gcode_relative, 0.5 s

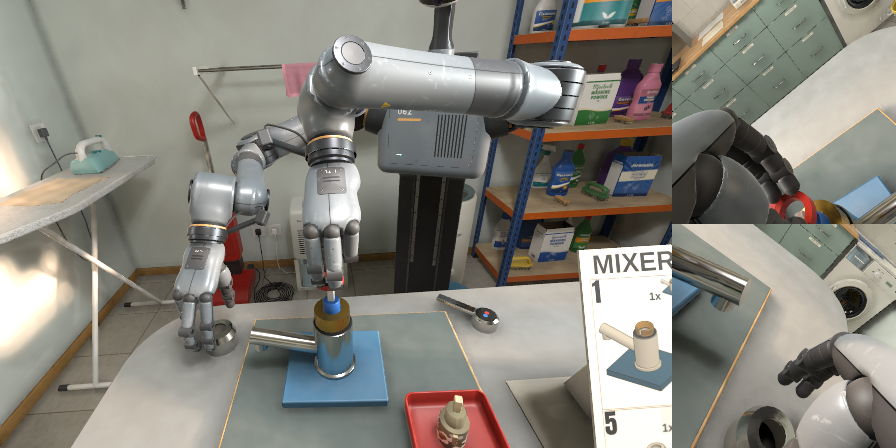R 673 -284 55, 1 0 -100, 97 23 1, 86, tips 17 -4 124, 28 98 126, 6 99 125, -13 40 67. L 672 -72 205, -1 1 -100, -92 -39 0, 19, tips 17 -27 123, 25 -61 123, 6 -65 124, -13 -42 57. Base. Camera 985 70 453, -82 -33 -46, -35 94 -4

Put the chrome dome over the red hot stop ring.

T1 G91 G1 X-0.2 Y0.2 Z-30.1 A0.0 B0.0 C0.0 S41.6
T1 M100 (thumb) 0.2 17.3 -0.5
T1 M100 (index) -1.8 -18.5 -0.3
T1 M100 (middle) 0.0 -18.7 0.0
T2 G91 G1 X1.6 Y1.6 Z-28.3 A0.0 B0.0 C0.0 S4.9
